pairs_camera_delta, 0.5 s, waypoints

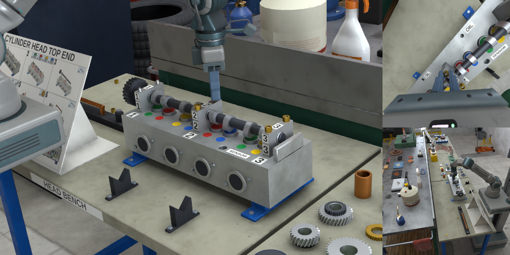R 55 -78 1378, 9 90 43, 3 43 -90, 12. Base. Camera 712, -9 -90 -43

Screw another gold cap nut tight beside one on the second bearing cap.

position x=+0 y=+0 z=+0 rotation rx=-0.6 ry=-6.0 rz=-2.9 grip=+11 | base forward=+0 left=+0 turn_left=+0.0
